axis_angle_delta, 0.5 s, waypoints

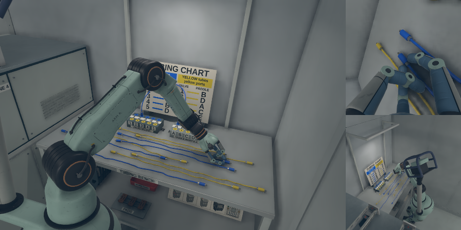R 418 -450 18, -8 -76 -64, 8 64 -77, 26, tips 0 28 102, 16 8 147, -15 7 147. Base. Camera -447 -423 712, 84 23 -49, 28 -96 4

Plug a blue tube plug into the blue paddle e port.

position: 0.0 -0.1 -0.2; rotation: 0.16 0.97 -0.18 0.1; gripper: 0.3; thumb: 0.0 0.0 -0.1; index: -1.5 -0.1 -0.1; middle: 1.0 0.0 -0.1
base: 0.0 0.0 0.0
